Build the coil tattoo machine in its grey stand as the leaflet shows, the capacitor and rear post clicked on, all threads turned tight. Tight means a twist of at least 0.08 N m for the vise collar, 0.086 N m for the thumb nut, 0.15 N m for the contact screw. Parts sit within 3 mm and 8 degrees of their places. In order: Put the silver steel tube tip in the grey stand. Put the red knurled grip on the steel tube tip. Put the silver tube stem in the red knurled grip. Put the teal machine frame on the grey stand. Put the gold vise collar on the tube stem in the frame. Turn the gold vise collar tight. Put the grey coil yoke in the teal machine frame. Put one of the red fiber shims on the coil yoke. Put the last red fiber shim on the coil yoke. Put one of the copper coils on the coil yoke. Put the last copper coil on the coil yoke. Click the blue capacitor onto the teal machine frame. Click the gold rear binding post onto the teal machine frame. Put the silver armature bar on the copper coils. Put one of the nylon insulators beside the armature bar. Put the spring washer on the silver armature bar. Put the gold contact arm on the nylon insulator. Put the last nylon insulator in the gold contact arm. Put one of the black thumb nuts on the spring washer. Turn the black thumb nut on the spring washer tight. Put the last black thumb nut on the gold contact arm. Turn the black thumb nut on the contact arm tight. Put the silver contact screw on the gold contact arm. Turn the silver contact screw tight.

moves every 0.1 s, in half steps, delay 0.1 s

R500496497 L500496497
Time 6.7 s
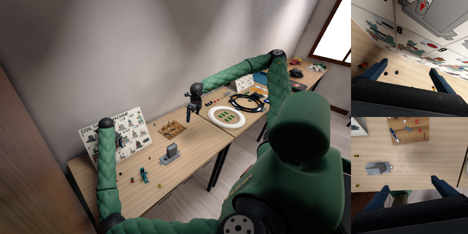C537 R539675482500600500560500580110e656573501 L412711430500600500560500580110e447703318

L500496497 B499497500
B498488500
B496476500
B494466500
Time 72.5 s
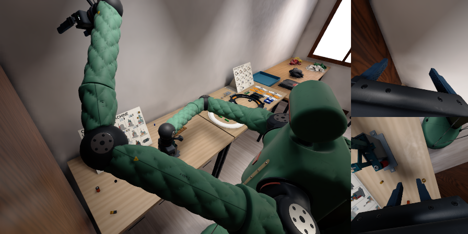C537 R496702411500600500560500420036e566663514 L394543443415547524538524589110e462583324

R487534449501436502500
R488540448498434501500
R488546450500434500500
R488554450500436500500
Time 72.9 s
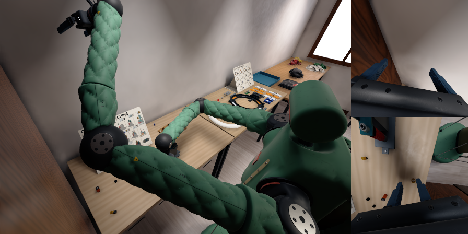C537 R493710400500600500591500460036e558665506 L394543443415547524538524589110e462583324

R488560453498442501500
R491562464498458501500
R494558474500478500500
R498548481500490500500
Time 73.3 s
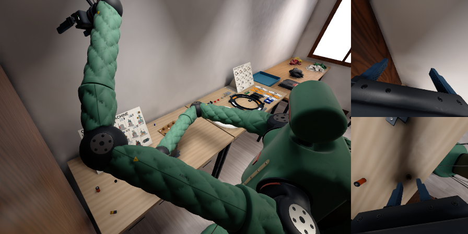C537 R490724390500600500600500501036e552669499 L394543443415547524538524590110e462583324

R498532488
R501518494
R503508497
hold
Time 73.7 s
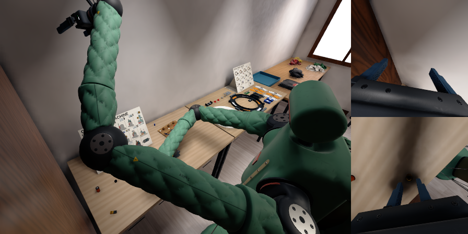C537 R489732387500600500600500506036e550673496 L394543443415547524538524590110e462583324

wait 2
R502498499
hold
R504498502
hold
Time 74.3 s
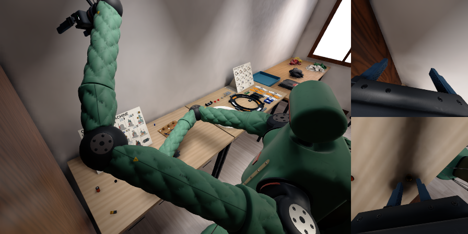C537 R489733387500600500600500505036e551673496 L394543443415547524538524590110e462583324

hold
hold
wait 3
R501508502
R501516502
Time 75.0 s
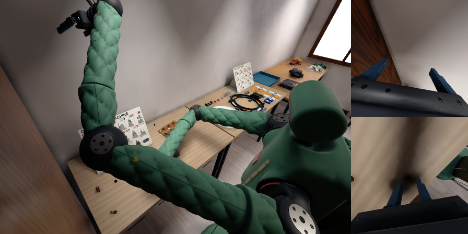C537 R489733388500600500600500505036e551673496 L394543443415547524538524590110e462583324

R501518502
R503514500
R503510500
R502504499
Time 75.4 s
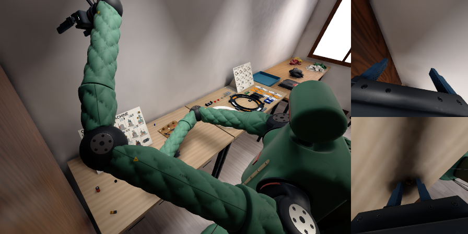C537 R489737388500600500600500505036e552675496 L394543443415547524538524590110e462583324

R502500499
R502498499500500500479
R503498500
hold
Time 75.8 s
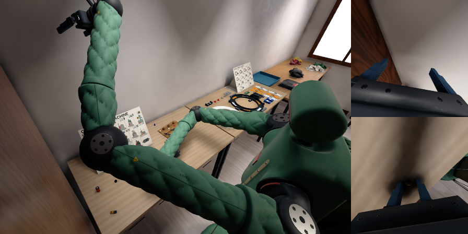C537 R489738388500600500600500505036e552675496 L394543443415547524538524590110e462583324

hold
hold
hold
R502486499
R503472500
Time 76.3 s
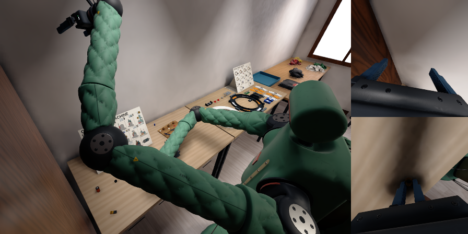C537 R489738388500600500600500505019e552675496 L394543443415547524538524590110e462583324

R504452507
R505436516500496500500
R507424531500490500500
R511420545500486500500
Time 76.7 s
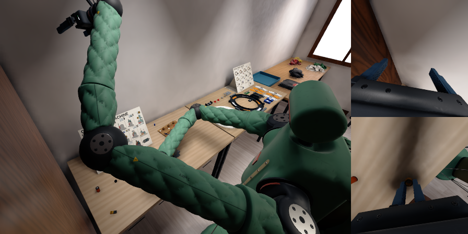C537 R490728390500600500600500506019e552671498 L394543443415547524538524590110e462583324

R514422561500484500500
R516432570500482500500
R516440580500480500500
R517452584502480499500
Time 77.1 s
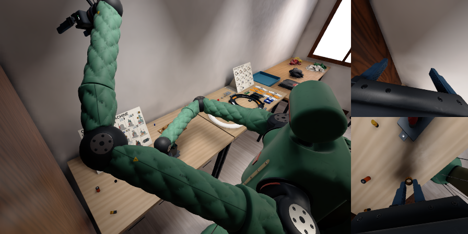C537 R492712402499600500598501519019e558660509 L394543443415547524538524589110e462583324

R518464589502480499500
R517472587500480500500
R514482584500482500500
R514492577502486499500
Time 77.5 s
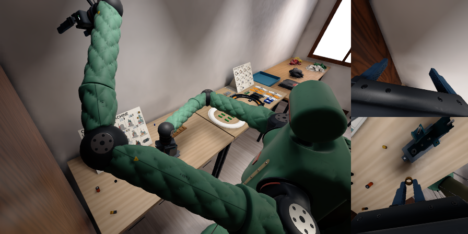C537 R495704422499600500594501534019e573652521 L394543443415547524538524589110e462583324

R510504559502492499500
R504512543
R499516521
R499516508
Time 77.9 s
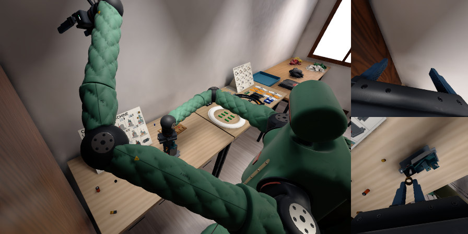C537 R497705436500600500592500540019e584651527 L395542443415546524538524589110e462583324

R500512503
R500504500
hold
hold
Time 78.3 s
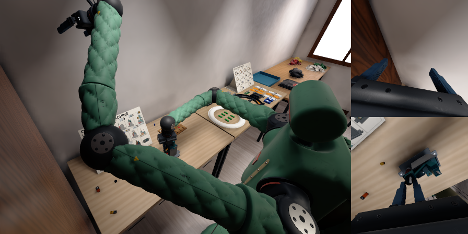C537 R497708438500600500592500540019e585652527 L394543443415547524538524589110e462583324

hold
hold
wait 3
R501496494
hold
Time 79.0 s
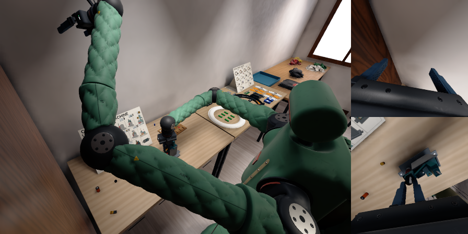C537 R497708438500600500592500540019e585652527 L394543443415547524538524589110e462583324

hold
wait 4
R499498498
R498498501498500501500
R498500501
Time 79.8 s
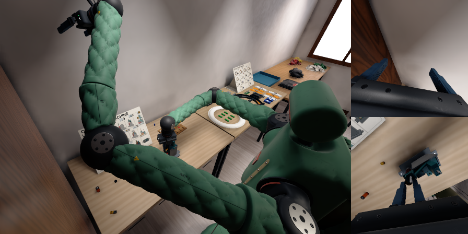C537 R497708437500600500592500540019e584652527 L394543443415547524538524589110e462583324

hold
R502502496
R502504496
R500506497
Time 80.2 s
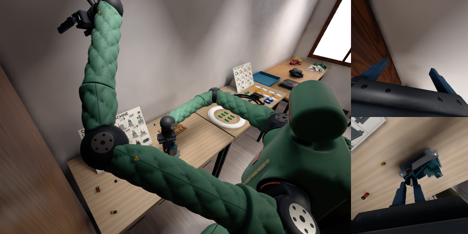C537 R496709438499600500592501540019e585653527 L394543443415547524538524589110e462583324

R500496497
hold
L502498496
hold
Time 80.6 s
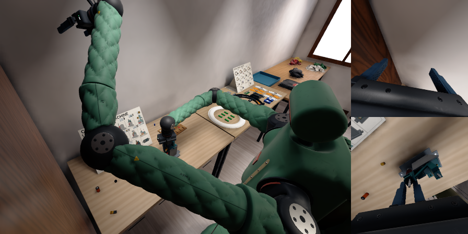C537 R496709438500600500592501540019e585653527 L394543443415547524538524589110e462583324

hold
hold
R500494497
R500492497
hold
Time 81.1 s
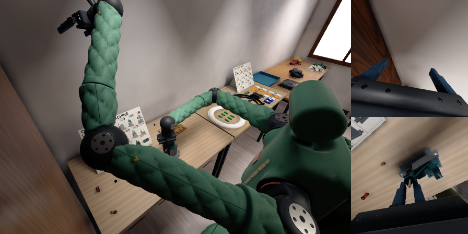C537 R496709438500600500592501540019e585653527 L394543443415547524538524589110e462583324

R502496496
hold
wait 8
R500498497501500502500
hold
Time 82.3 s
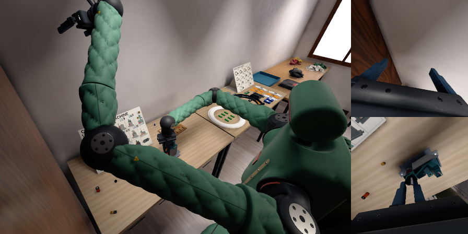C537 R496708438499600500592501540019e585653527 L394543443415547524538524589110e462583324

R502500496
R502502496
R500504497
R502508499
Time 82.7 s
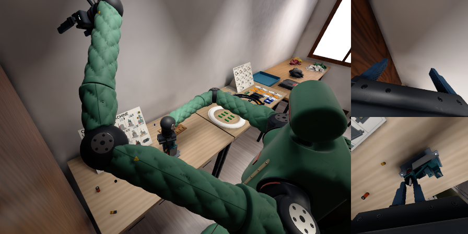C537 R496709438499600500592501540019e585653527 L394543443415547524538524589110e462583324

R502510499
R503496497
R502492496
hold
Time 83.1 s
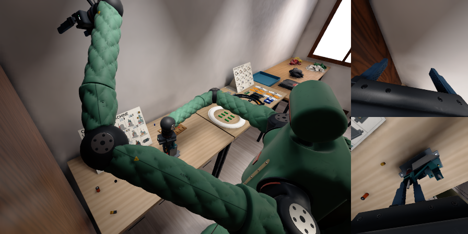C537 R496709438499600500592501540019e585653527 L394543443415547524538524589110e462583324

hold
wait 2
R500498497
R502502499
R502508499
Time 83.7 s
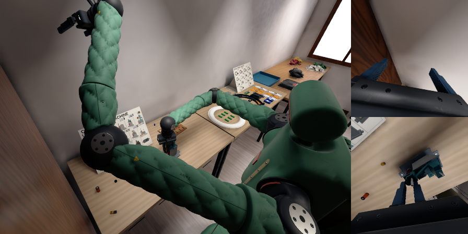C537 R496709438499600500592501540019e585653527 L394543443415547524538524589110e462583324

R500510497
R500506497
R502496499
hold
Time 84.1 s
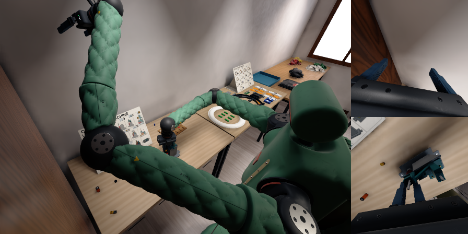C537 R496711438499600500592501540019e585654527 L395543443415546524538524589110e462583324

hold
hold
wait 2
R500486497
R500478497
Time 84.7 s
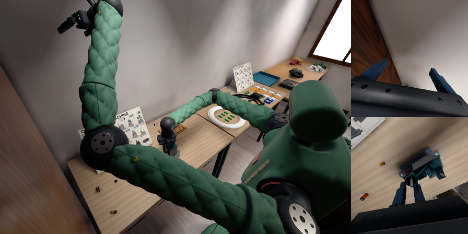C537 R496710438499600500592501540019e585654527 L394543443415547524538524589110e462583324

R500482497
hold
hold
hold
hold
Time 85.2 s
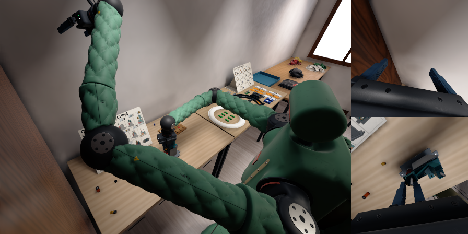C537 R496708438499600500592501540019e585653527 L394543443415547524538524589110e462583324

hold
R502496499
R500498503503498500500
R499500506
R501500502501498502500
R500498497500500500500
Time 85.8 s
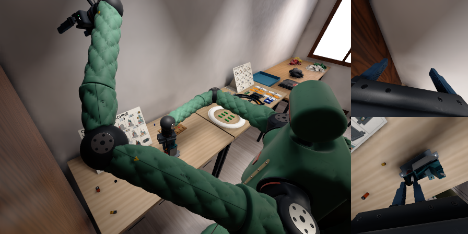C537 R496708439499600501591501541019e585653527 L395543443415547524538524589110e462583324

R500496497500500500500 L502498496
hold
R502496499501500502500
hold
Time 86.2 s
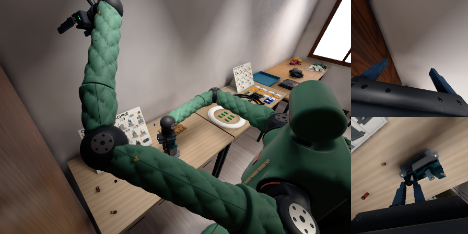C537 R496708439499600500591501541019e586653527 L394543443415547524538524589110e462583324

hold
hold
R500498497
R499500498
R499502498
